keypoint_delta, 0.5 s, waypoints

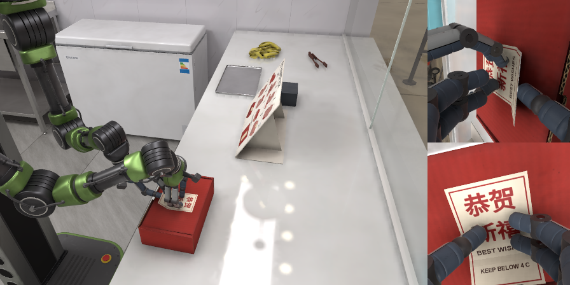R -120 769 744, 4 100 2, -32 3 -95, 22, tips 0 -21 145, 12 18 146, -12 18 146. L -171 748 757, 81 54 -24, -52 84 16, 27, tips 0 26 146, 12 -18 147, -12 -18 147. Base. Camera 1661, -1 60 80, 100 1 0

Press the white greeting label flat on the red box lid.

R501514500500499505498500497t500500500i500503503m500503503 L488489504503495498497505500t500493499i500499500m500499500 B500500500
